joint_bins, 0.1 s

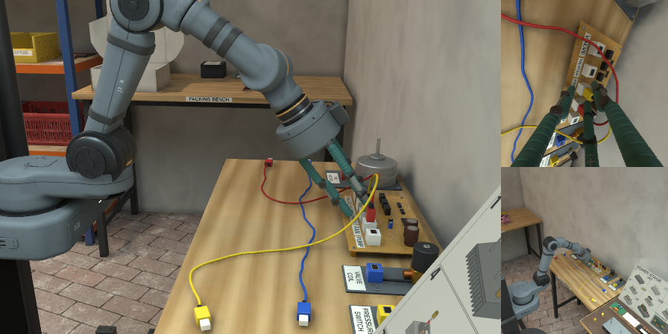R joints 1 2 13 112 0 22 17, 702 -21 48, 59 0 -81, 41 86 30, 39. Torso joints 594. Base. Camera 567 -848 406, -7 94 -34, 100 8 1

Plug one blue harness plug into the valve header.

127 130 119 128 124 140 128 78 128 128 128 128
